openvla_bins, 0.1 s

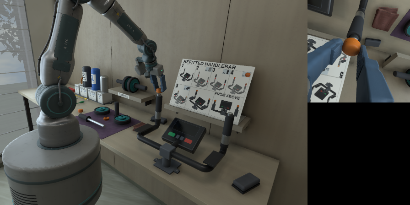R 21 -81 1056, 22 77 59, -77 -24 59, 35. Base. Camera 579, 4 -95 -32

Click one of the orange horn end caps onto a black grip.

128 132 129 128 128 128 71 128 128 128
